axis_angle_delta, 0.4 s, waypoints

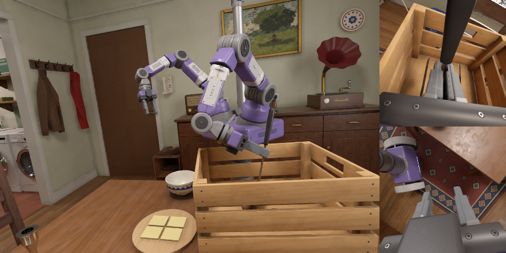R 440 -234 333, 0 37 -93, 100 0 0, 40. L 317 410 207, -64 60 -47, 62 77 15, 8. Camera 826 800 418, -51 -84 -17, -84 53 -9

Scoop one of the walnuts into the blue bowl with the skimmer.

right position: 0.0 0.0 0.0; rotation: 0.18 0.34 -0.92 0.2
left position: 0.6 -1.2 0.1; rotation: -0.45 -0.45 0.78 0.6; gripper: 0.0
